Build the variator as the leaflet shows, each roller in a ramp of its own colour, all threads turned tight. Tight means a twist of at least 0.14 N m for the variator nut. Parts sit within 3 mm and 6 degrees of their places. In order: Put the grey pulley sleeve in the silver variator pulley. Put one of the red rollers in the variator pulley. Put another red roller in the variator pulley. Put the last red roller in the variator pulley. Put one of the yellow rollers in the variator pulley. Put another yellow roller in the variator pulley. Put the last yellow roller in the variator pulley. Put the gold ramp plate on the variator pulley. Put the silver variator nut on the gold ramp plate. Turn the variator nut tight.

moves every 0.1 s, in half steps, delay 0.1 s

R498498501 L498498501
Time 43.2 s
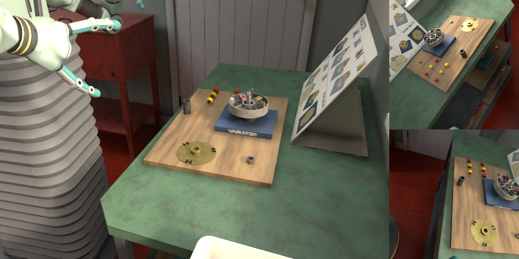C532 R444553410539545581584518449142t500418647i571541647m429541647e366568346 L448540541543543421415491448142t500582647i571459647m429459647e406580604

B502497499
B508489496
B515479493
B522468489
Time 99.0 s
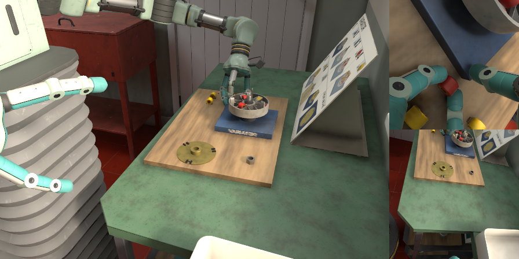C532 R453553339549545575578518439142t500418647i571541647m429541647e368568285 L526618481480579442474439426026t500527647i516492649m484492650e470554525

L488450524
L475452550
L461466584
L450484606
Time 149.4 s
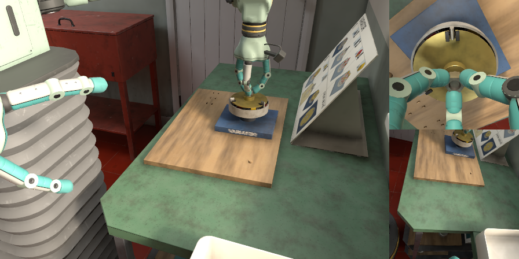C532 R453553339549545575578518439142t500418647i571541647m429541647e368568285 L535596454500600500452500412013t500515645i512493646m487492645e486525504

L496496502499604498500
L496496502500572500500
L496496502500538500500
hold
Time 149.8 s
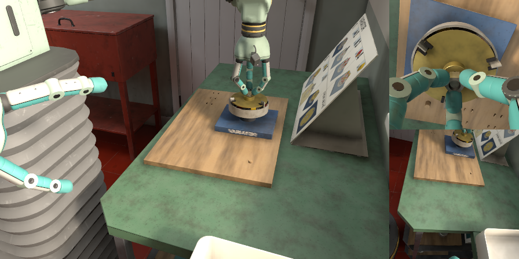C532 R453553339549545575578518439142t500418647i571541647m429541647e368568285 L535596454500600500408500462013t500515645i512493646m487492645e486523504

hold
hold
L496496502500494500500t500491495i487509492m513507493
L496496502500488500500t500497499i495503498m505502498
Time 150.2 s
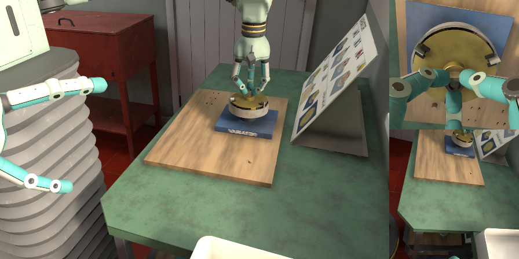C532 R453553339549545575578518439142t500418647i571541647m429541647e368568285 L535596454500600500405500468013t500515645i512493646m487492645e486523503

L496496502500472500500t500501500i501500500m499500500
L496498502500450500500t500502500i501499500m498499500
L496498502501416502500t500502500i501499500m498500500
L498498501501386502500
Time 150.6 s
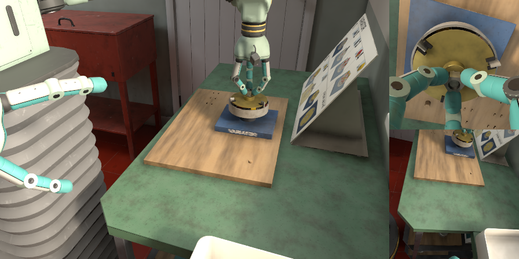C532 R453553339549545575578518439142t500418647i571541647m429541647e368568285 L535596454500600500411500453017t500517646i515493647m486491646e486524504

L498498501500368500500i499499499
L498498501500362500500
L496498502500362500500m500500499
L496498502500360500500
